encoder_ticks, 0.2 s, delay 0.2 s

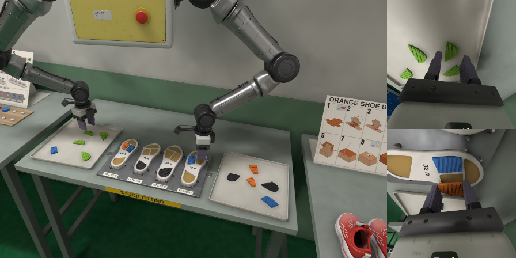R joints -1 56 -100 116 -10 -61 8, -26 -265 75, 0 0 -100, 100 5 0, 46. L joints 5 53 -74 109 20 -59 131, 173 271 54, 0 0 -100, 88 -47 0, 40. Torso joints 629. Base. Camera -895 -210 767, 83 -2 -55, 1 -100 5
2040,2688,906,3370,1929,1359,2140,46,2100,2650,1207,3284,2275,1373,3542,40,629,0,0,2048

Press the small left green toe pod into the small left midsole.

2051,2663,898,3312,1933,1391,2153,36,2095,2619,1205,3222,2268,1405,3532,40,629,0,0,2048
